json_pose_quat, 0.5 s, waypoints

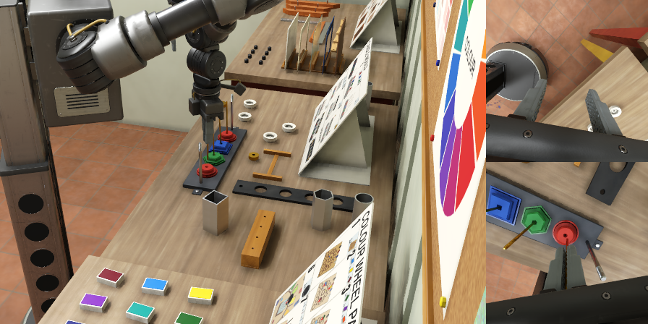R 345 -123 120, 0 -1 -100, 13 -99 1, 3. L 380 391 181, 1 0 -100, 100 0 1, 56. Base. Camera 64 -1429 860, 24 82 -52, 96 -27 2
{"right": {"position": [0.345, -0.123, 0.120], "rotation": [0.006, 0.998, 0.065, 0.000], "gripper": 0.003}, "left": {"position": [0.380, 0.391, 0.181], "rotation": [0.003, 0.706, 0.709, 0.000], "gripper": 0.056}, "base": [0.000, 0.000, 0.000]}

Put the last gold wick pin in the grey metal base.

{"right": {"position": [0.344, -0.119, 0.118], "rotation": [0.003, 0.998, 0.065, 0.001], "gripper": 0.000}, "left": {"position": [0.380, 0.389, 0.182], "rotation": [0.003, 0.706, 0.709, 0.001]}}
